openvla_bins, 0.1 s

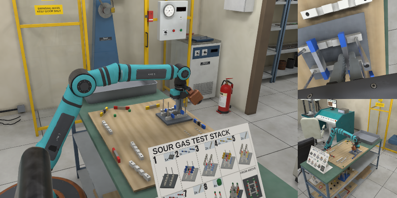R 179 53 1632, -1 92 39, 91 -15 39, 9. Base. Camera 758, 1 -92 -39

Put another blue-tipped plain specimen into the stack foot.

128 130 129 128 128 128 1 128 128 128
